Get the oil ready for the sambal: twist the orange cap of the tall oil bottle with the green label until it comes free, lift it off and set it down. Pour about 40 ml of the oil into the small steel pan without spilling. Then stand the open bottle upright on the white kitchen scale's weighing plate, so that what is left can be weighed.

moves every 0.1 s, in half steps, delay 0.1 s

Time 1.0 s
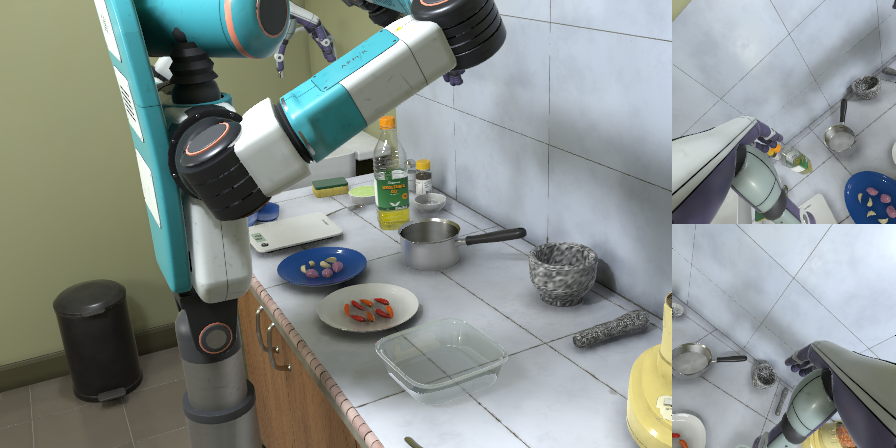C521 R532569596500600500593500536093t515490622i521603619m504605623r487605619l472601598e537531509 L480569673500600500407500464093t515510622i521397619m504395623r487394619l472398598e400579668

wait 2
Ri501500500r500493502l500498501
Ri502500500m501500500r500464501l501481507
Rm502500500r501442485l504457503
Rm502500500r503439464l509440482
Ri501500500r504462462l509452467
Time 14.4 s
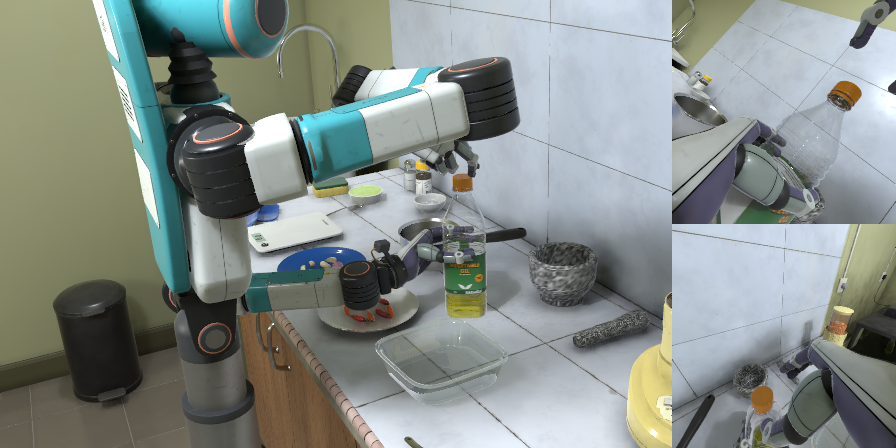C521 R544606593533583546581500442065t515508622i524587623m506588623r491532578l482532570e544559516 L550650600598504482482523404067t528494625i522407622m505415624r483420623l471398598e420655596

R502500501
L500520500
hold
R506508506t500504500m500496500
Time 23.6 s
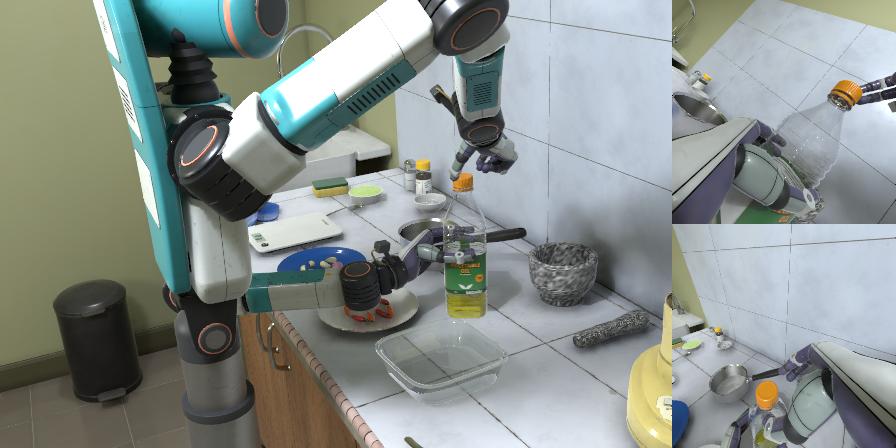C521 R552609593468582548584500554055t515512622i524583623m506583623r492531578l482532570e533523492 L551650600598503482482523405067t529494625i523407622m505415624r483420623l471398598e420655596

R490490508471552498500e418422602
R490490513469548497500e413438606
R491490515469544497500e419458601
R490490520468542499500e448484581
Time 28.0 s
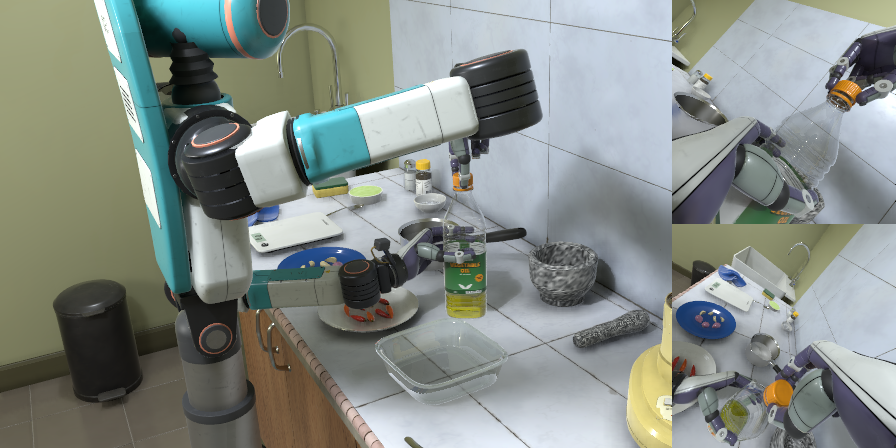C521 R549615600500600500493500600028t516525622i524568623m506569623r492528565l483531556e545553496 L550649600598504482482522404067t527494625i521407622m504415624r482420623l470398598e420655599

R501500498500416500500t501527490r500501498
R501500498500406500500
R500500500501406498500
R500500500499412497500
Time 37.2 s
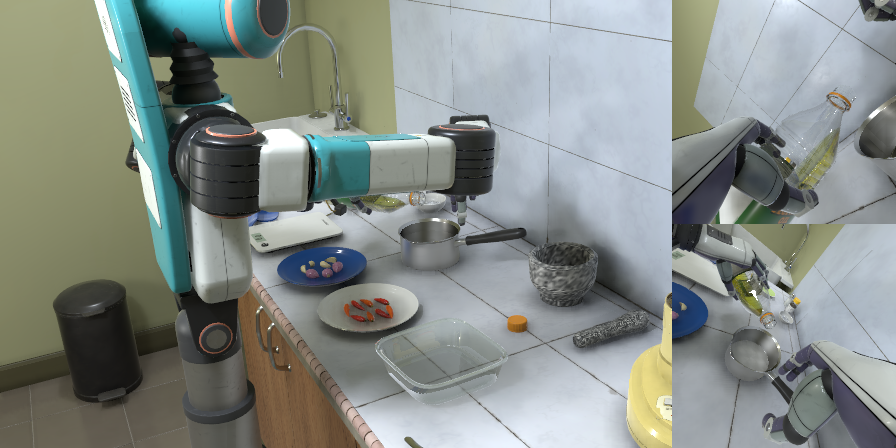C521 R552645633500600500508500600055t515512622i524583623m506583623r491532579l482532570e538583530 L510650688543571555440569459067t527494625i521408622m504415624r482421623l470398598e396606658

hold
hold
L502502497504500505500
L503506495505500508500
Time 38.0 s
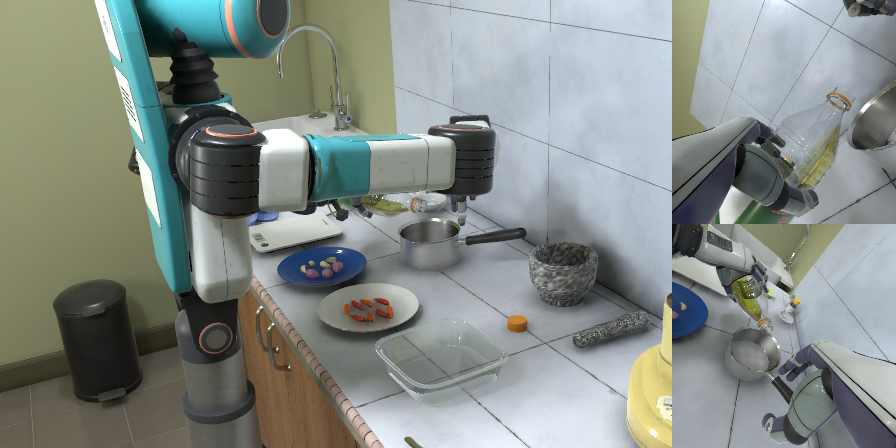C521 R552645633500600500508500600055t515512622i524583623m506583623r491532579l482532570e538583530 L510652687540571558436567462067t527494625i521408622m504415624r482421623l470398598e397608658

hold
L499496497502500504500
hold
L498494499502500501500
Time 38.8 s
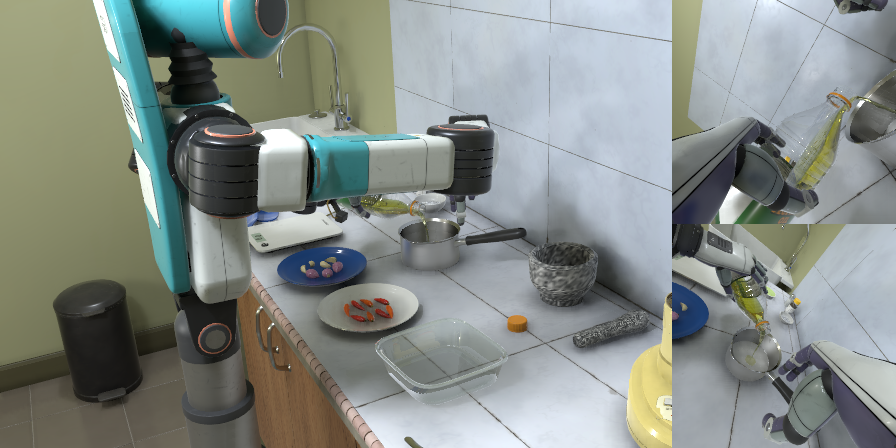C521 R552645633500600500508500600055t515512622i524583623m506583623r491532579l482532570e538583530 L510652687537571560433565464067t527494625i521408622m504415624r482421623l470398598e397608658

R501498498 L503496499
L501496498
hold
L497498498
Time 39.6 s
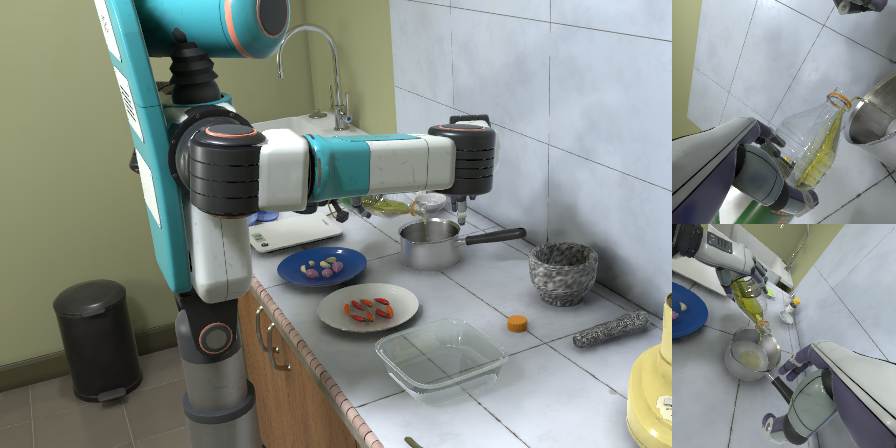C521 R552645633500600500508500600055t515512622i524583623m506583623r491532579l482532570e538583530 L510652687537571560433565464067t527494625i521408622m504415624r482421623l470398598e398608658

hold
hold
hold
hold
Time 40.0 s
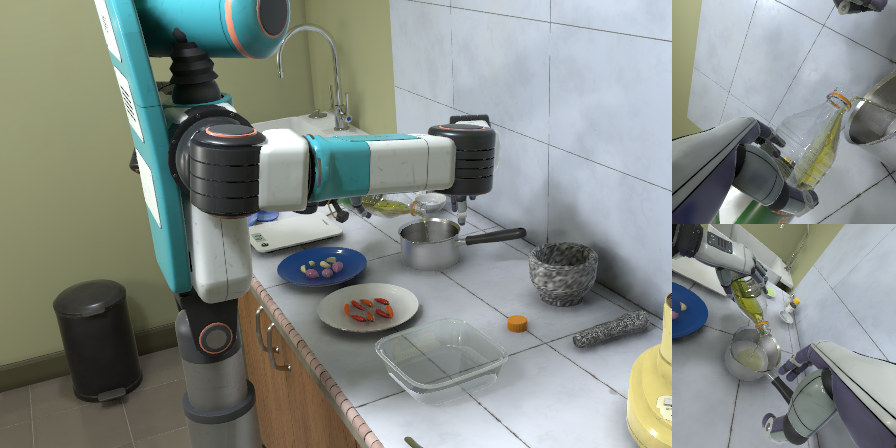C521 R552645633500600500508500600055t515512622i524583623m506583623r491532579l482532570e538583530 L510652687537571560433565464067t527494625i521408622m504415624r482421623l470398598e398608658

hold
hold
hold
hold
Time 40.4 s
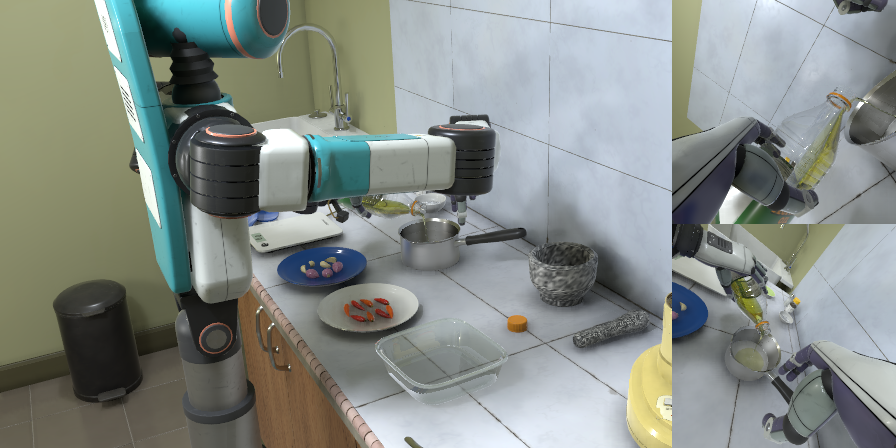C521 R552645633500600500508500600055t515512622i524583623m506583623r491532579l482532570e538583530 L510652687537571560433565464067t527494625i521408622m504415624r482421623l470398598e398608658

hold
hold
hold
hold
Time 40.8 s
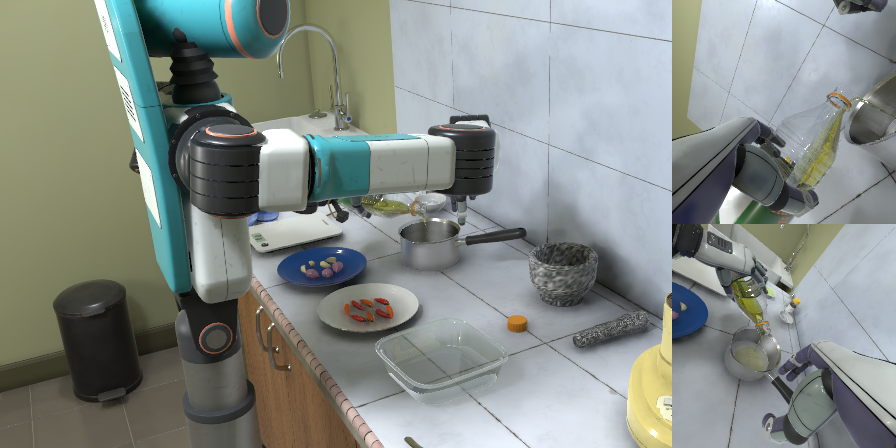C521 R552645633500600500508500600055t515512622i524583623m506583623r491532579l482532570e538583530 L510652687537571560433565464067t527494625i521408622m504415624r482421623l470398598e398608658

hold
hold
hold
hold
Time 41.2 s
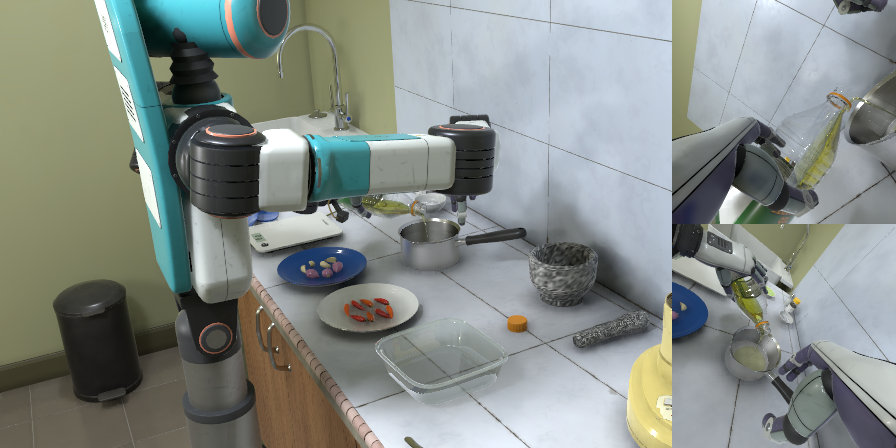C521 R552645633500600500508500600055t515512622i524583623m506583623r491532579l482532570e538583530 L510652687537571560433565464067t527494625i521408622m504415624r482421623l470398598e398608658

hold
hold
hold
hold
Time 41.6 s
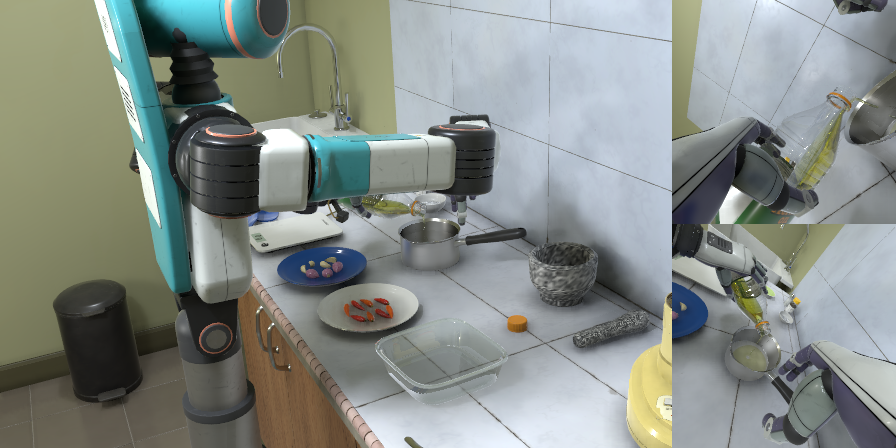C521 R552645633500600500508500600055t515512622i524583623m506583623r491532579l482532570e538583530 L510652687537571560433565464067t527494625i521408622m504415624r482421623l470398598e398608658

hold
hold
hold
hold
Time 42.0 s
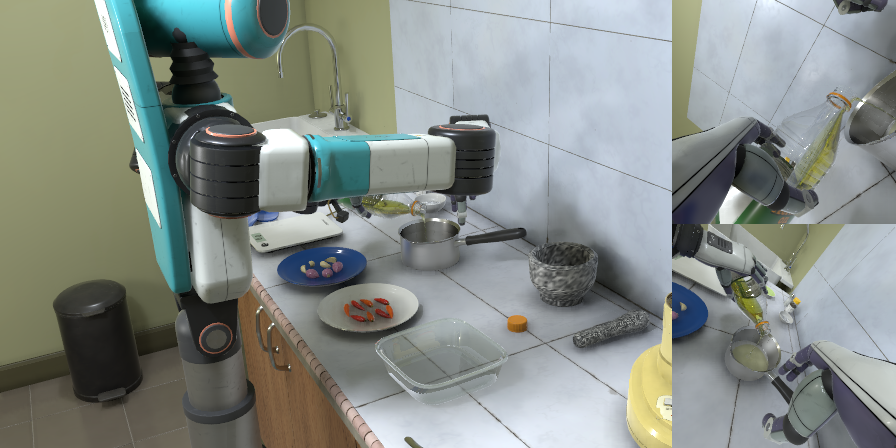C521 R552645633500600500508500600055t515512622i524583623m506583623r491532579l482532570e538583530 L510652687537571560433565464067t527494625i521408622m504415624r482421623l470398598e398608658

hold
hold
hold
hold
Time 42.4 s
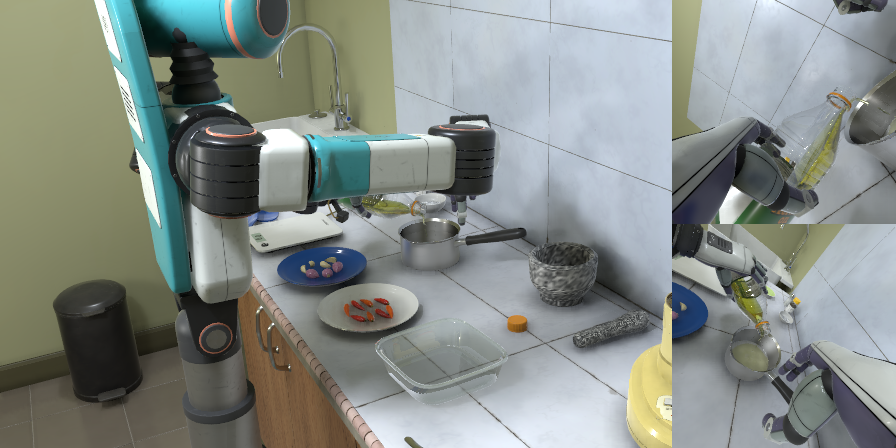C521 R552645633500600500508500600055t515512622i524583623m506583623r491532579l482532570e538583530 L510652687537571560433565464067t527494625i521408622m504415624r482421623l470398598e398608658

hold
hold
hold
hold
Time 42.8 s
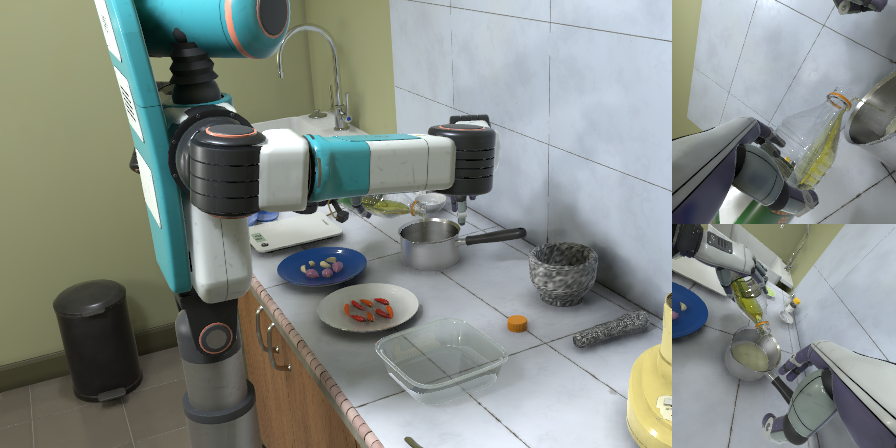C521 R552645633500600500508500600055t515512622i524583623m506583623r491532579l482532570e538583530 L510652687537571560433565464067t527494625i521408622m504415624r482421623l470398598e398608658

hold
hold
hold
hold
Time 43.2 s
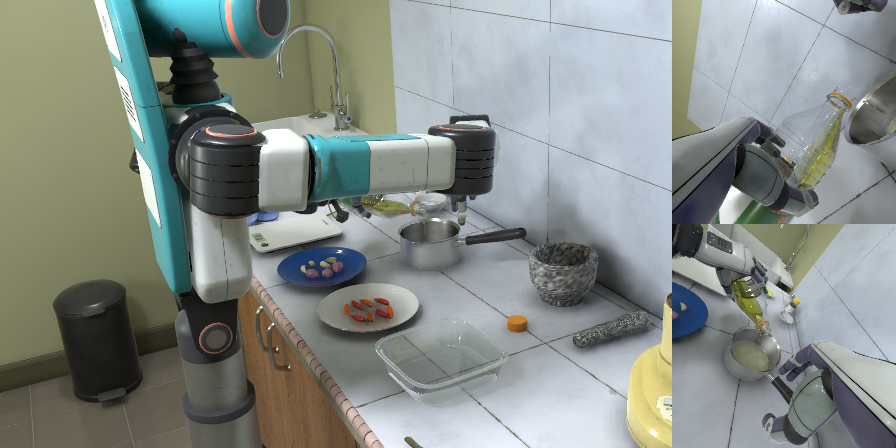C521 R552645633500600500508500600055t515512622i524583623m506583623r491532579l482532570e538583530 L510652687537571560433565464067t527494625i521408622m504415624r482421623l470398598e398608658

hold
hold
hold
hold
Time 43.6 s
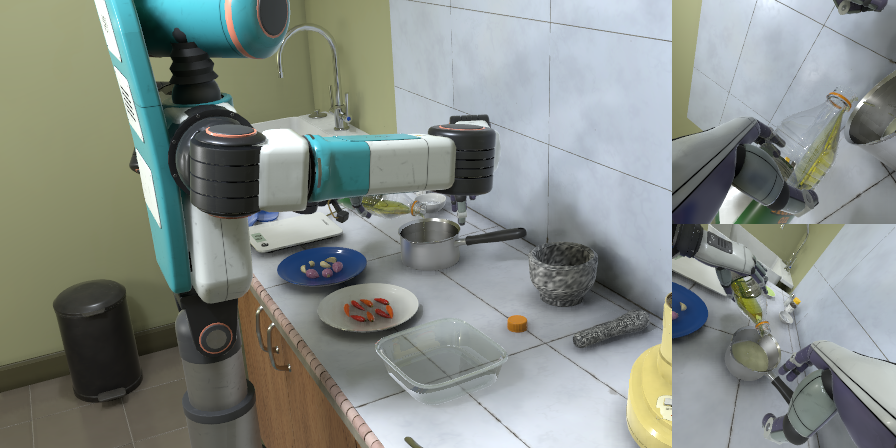C521 R552645633500600500508500600055t515512622i524583623m506583623r491532579l482532570e538583530 L510652687537571560433565464067t527494625i521408622m504415624r482421623l470398598e398608658

hold
hold
hold
hold
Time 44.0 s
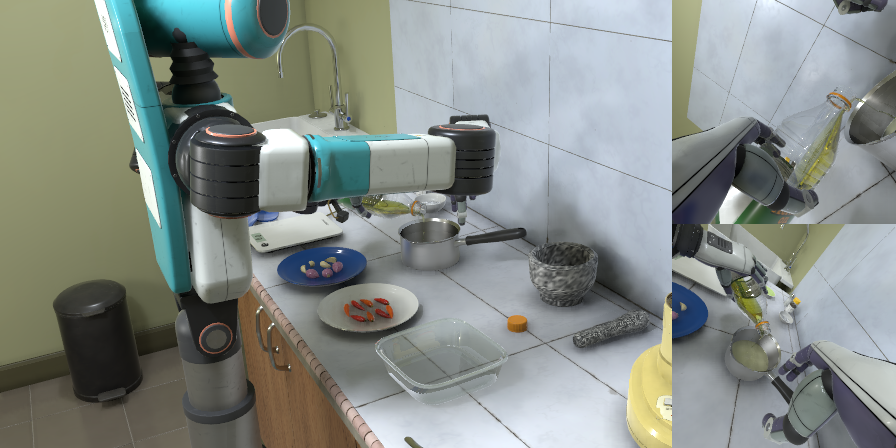C521 R552645633500600500508500600055t515512622i524583623m506583623r491532579l482532570e538583530 L510652687537571560433565464067t527494625i521408622m504415624r482421623l470398598e398608658

hold
L498498499
L498504499498500496500
L497510501494500491500
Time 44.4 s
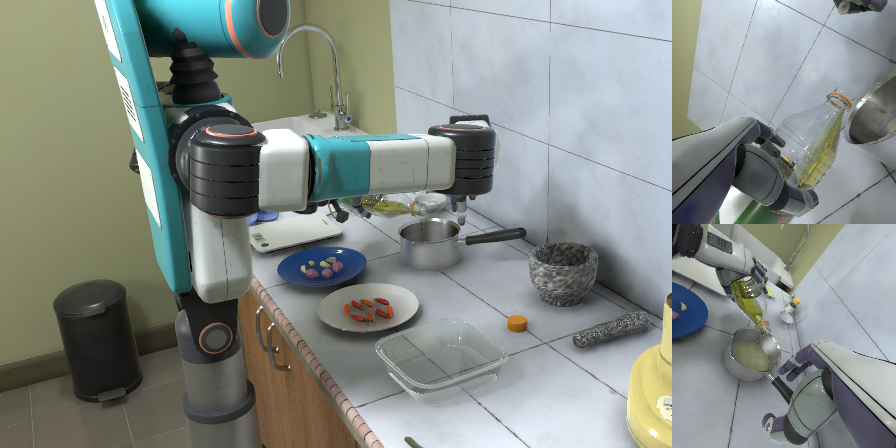C521 R552645633500600500508500600055t515512622i524583623m506583623r491532579l482532570e538583530 L510652687537571560434566464067t527494625i521408622m504415624r482421623l470398598e397608658

L497516501490500487500e495512492
L498514499487500483500e495514490
R500498500 L498500499485498482500e494508491
L500486500487498483500
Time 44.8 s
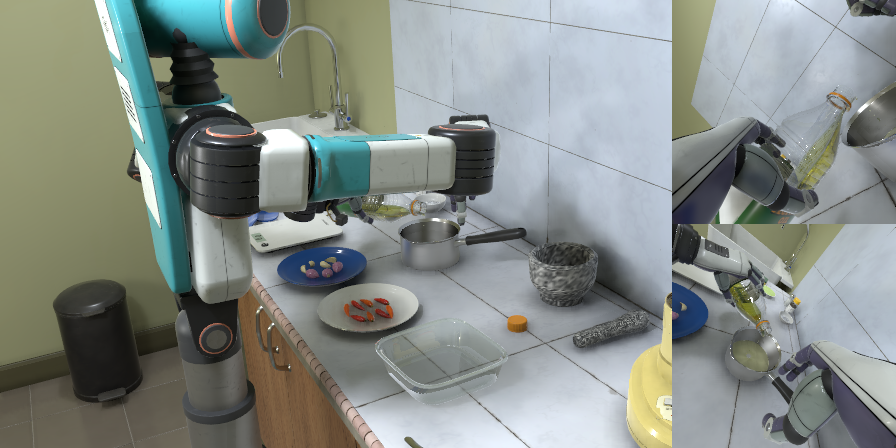C521 R552645633500600500508500600055t515512622i524583623m506583623r491532579l482532570e538583530 L510655687545571554441569458067t527494625i521408622m504415624r482421623l470398598e396611656

L499488497
hold
L500496500500500500500
R498498499
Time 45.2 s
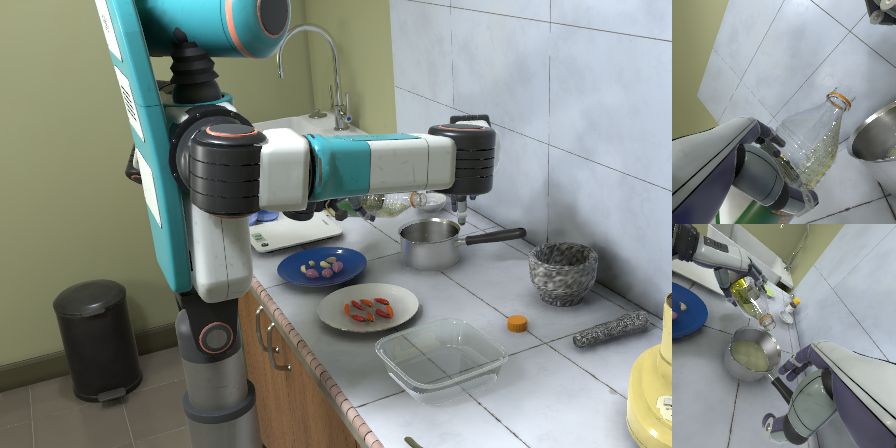C521 R552645633500600500508500600055t515512622i524583623m506583623r491532579l482532570e538583530 L511654687549571551446571455067t527494625i521408622m504415624r482421623l470398598e395611655

hold
hold
hold
hold
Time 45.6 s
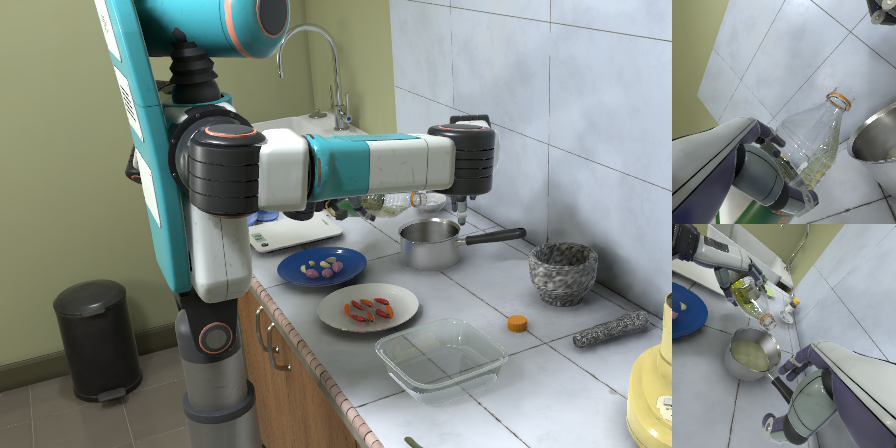C521 R552645633500600500508500600055t515512622i524583623m506583623r491532579l482532570e538583530 L511653687549571551446571454067t527494625i521408622m504415624r482421623l470398598e395611655

hold
hold
hold
L498498499
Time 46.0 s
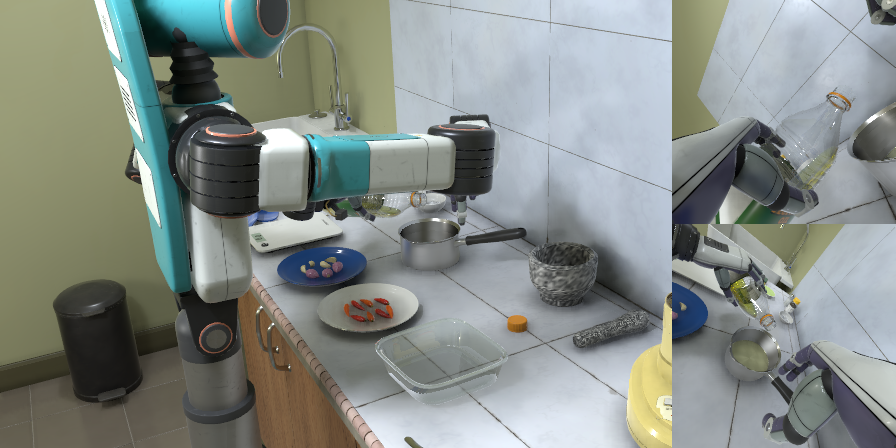C521 R552645633500600500508500600055t515512622i524583623m506583623r491532579l482532570e538583530 L511653687549571551446571454067t527494625i521408622m504415624r482421623l470398598e395611655

hold
hold
L496484502494500491500
L492470505484500481500
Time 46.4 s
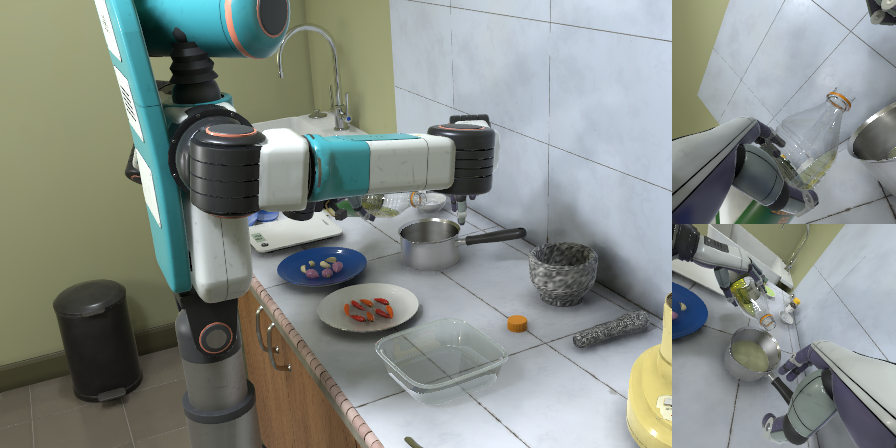C521 R552645634500600500508500600055t515512622i524583623m506583623r491532579l482532570e538583530 L511653687550570550447571454067t527494625i521408622m504415624r482421623l470398598e395611655

L486458508477500472500
L477450514475498464500
L465452523475496461500e457488485
L454456528475494461500e451500472
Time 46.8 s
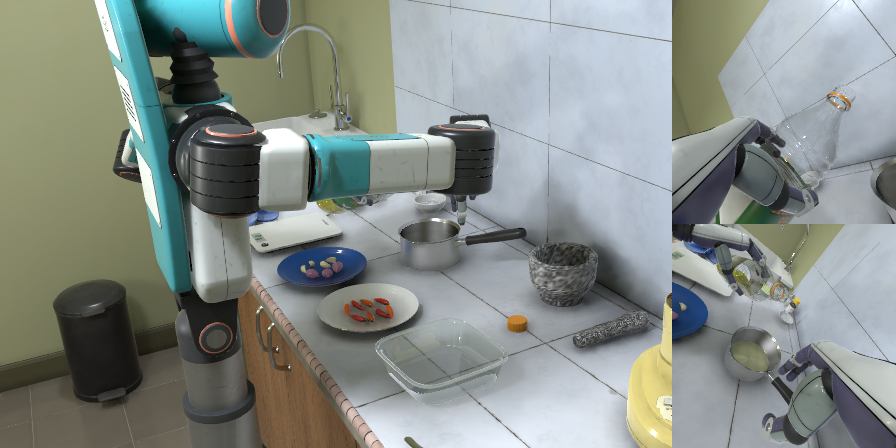C521 R552645633500600500508500600055t515512622i524583623m506583623r491532579l482532570e538583530 L507644690566564539465572440067t527494625i521408622m504415624r482421623l470398598e389607655

L443458535477490460500e447518456
L433462541478488459500e448532443
L429468543477488458500e454556422
L428472545477486458500e471588398
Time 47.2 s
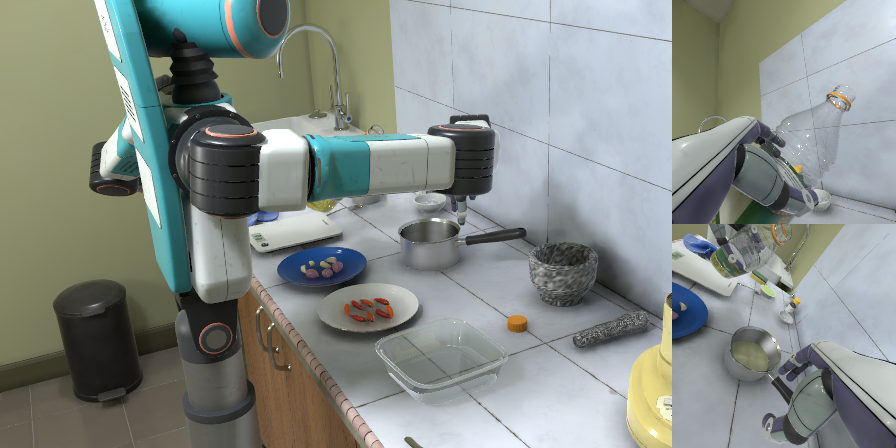C521 R552645633500600500508500600055t515512622i524583623m506583623r491532579l482532570e538583530 L495634698582547533491566426067t527494625i521408622m504415624r482421623l470398598e378610645

L424478547475486457500e499610380
L421486548474486454500e529614377
L419500549474486451500e556606386
L420512547474484451500e571586407
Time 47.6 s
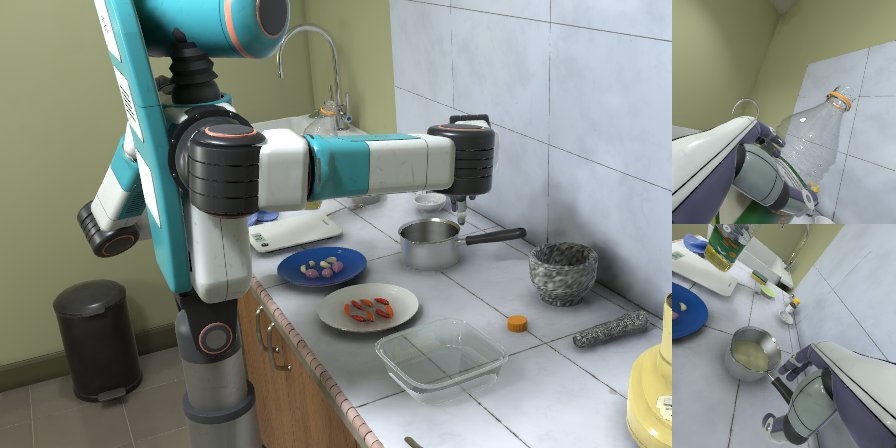C521 R552645633500600500508500600055t515512622i524583623m506583623r491532579l482532570e538583530 L478630708591524535520548415067t527494625i521408622m504415624r482421623l470398598e377632621

L435530537477488460500e573564430
L453544527485492472500
L474550515492494483500
L493550503
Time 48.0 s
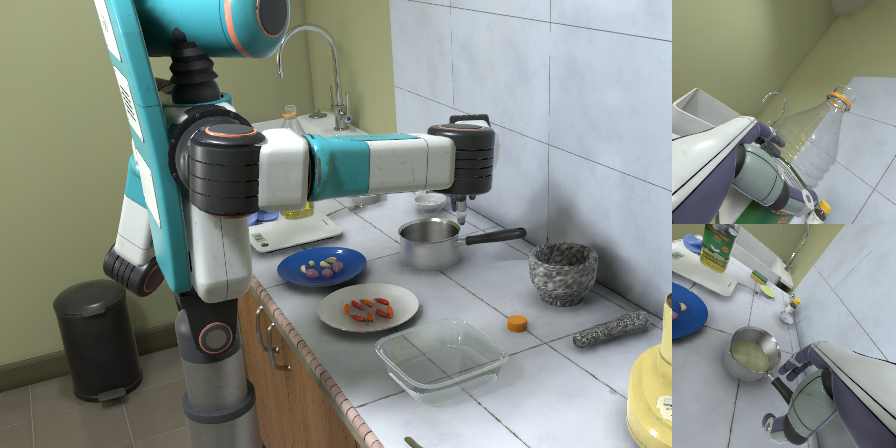C521 R552645633500600500508500600055t515512622i524583623m506583623r491532579l482532570e538583530 L464637716592504539537527411067t527494625i521408622m504415624r482421623l470398598e392647605

L500536500e543520480
L498522499e529512487
hold
L498500499
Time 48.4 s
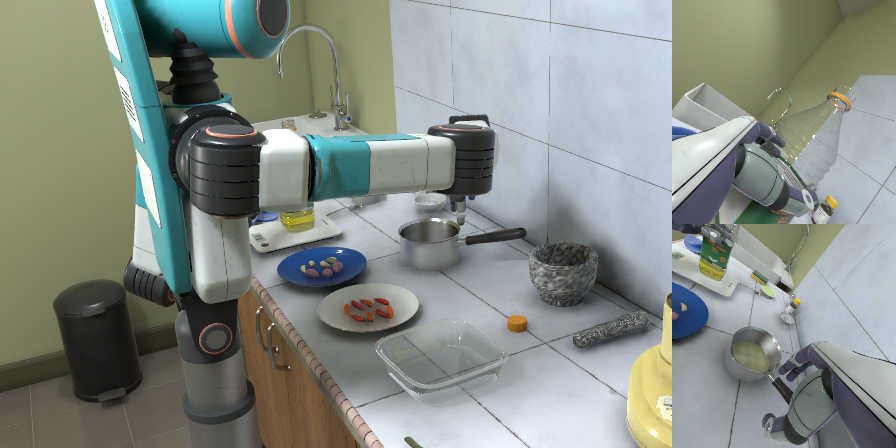C521 R552645634500600500508500600055t515512622i524583623m506583623r491532579l482532570e538584530 L464645716591503540538526411067t527494625i521408622m504415624r482421623l470398598e402652600

L504500500
R501500498
L501500498t494452489i501515501m501517497r503517498l501500500
Lt497483500i500505501m500506500r501506500
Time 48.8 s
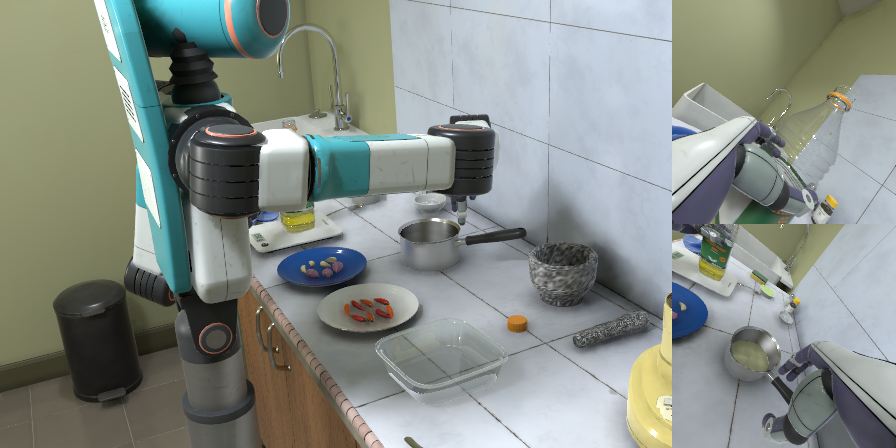C521 R552645633500600500508500600055t515512622i524583623m506583623r491532579l482532570e538583530 L464645716592503540538526411067t527494625i521407622m504415624r482421623l470398598e402652600

Lt500501500i500499500m500499500r500499500l501500500
L498500499l501500500
Li500501500r500500499l501500500
Li500501501m500499500r500500499l501500500
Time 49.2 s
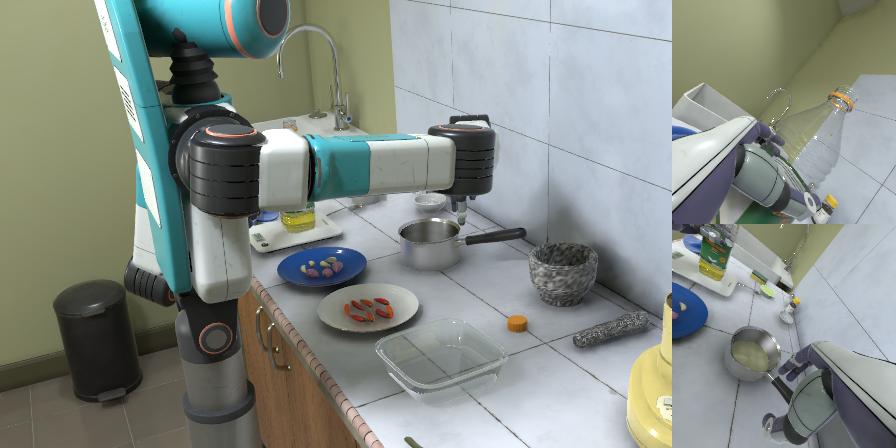C521 R552645633500600500508500600055t515512622i524583623m506583623r491532579l482532570e538584530 L464645716592504540538526411075t528499624i521404621m504413624r482418623l470398598e402652600

L498500499t499495501i500499500m500498500r500498499l501500500
Lt495499500i500496499m500492499r502498498
Lt490504500i500494498m500487499r503496497
Lt487508499i501494498m500486499r503498498
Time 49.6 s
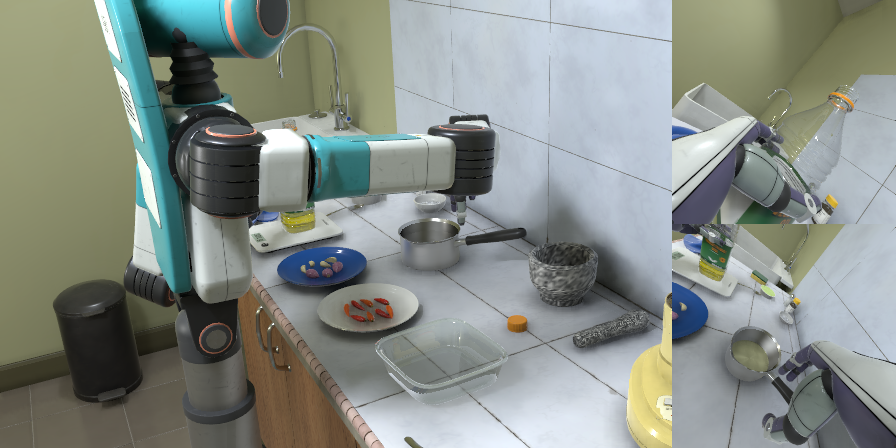C521 R552645633500600500508500600055t515512622i524583623m506583623r491532579l482532570e538583530 L464645716591503540538526411081t527500624i521399620m504407624r483416621l470398598e402652600

L501500498t486510497i501495498m500490499r502498499l501500500
Lt489509496r502497500l501500500
L498498496t498504499i500499500r502494500
R497490493 L480498490t503501500i500501500r501492500
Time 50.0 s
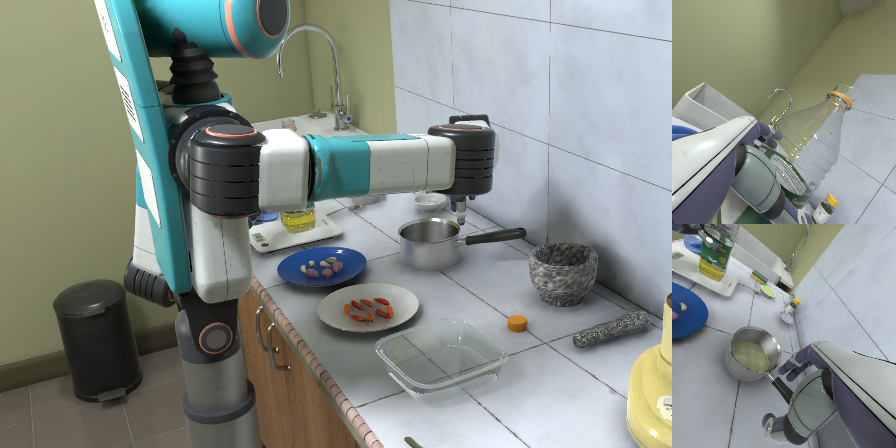C521 R552645633500600500508500600055t515512622i524583623m506583623r491532579l482532570e538583530 L464645716591504540538526411093t511510621i521393618m504395623r487413620l471398598e402652599

R494482487 L463498484i500502501r500490500
R491472480 L448496478i500502501r500490500
R490466475e515472472 L439496474i500502501r500491500
R486460470 L433492471r500493500
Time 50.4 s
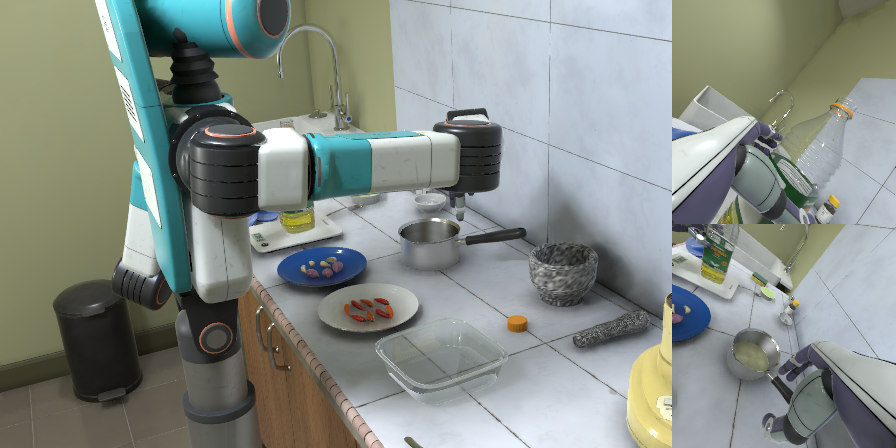C521 R551640630500600500508500600055t515512622i524583623m506583623r491532579l482532570e540581526 L455645712592504540538526411093t515510622i521395618m504395623r487401620l471398598e397651596

R485456467 L435480472r500495500
R486454470 L439450474
R485456472 L442424476
R488464474 L453420481
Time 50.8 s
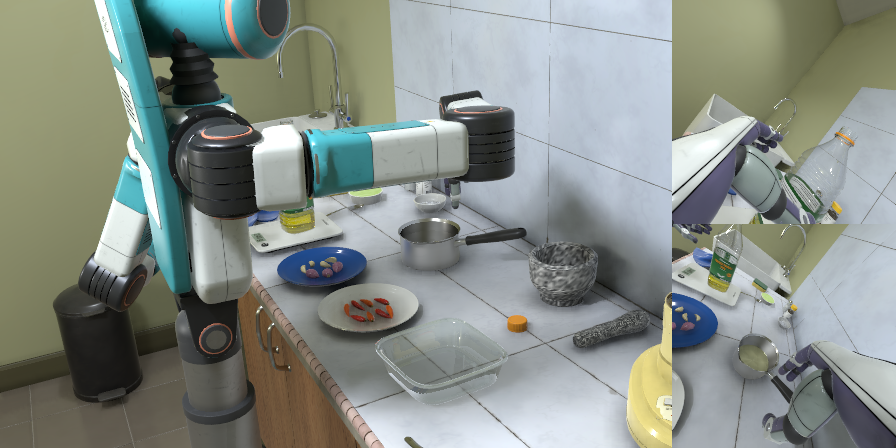C521 R548631623500600501508499600055t515512622i524583623m506583623r491532579l482532570e543575519 L441637706591504540538526411093t515510622i521396619m504395623r487394620l471398598e385646589

R492472479 L466430484
R495480485 L476448490
R495486490 L485466493
R497492493 L492484498
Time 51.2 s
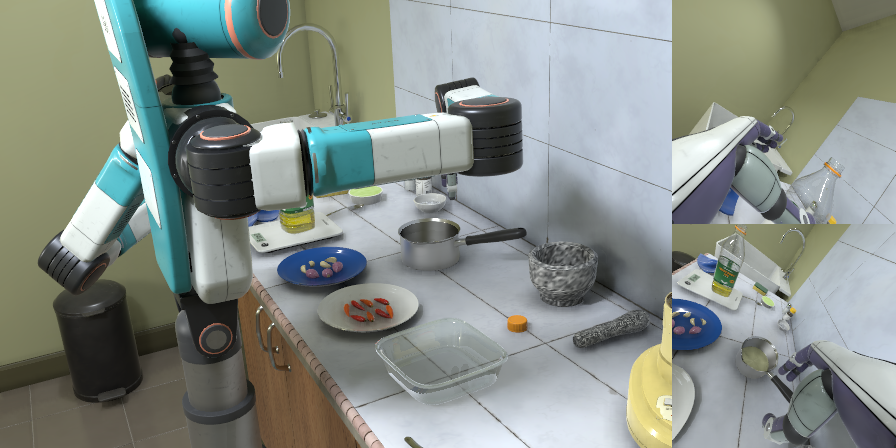C521 R546625619500600500508500600055t515512622i524583623m506583623r491532579l482532570e545571514 L434623703591504540538526411093t515510622i521396619m504395623r487394620l471398598e369635588

L498494499
hold
hold
hold
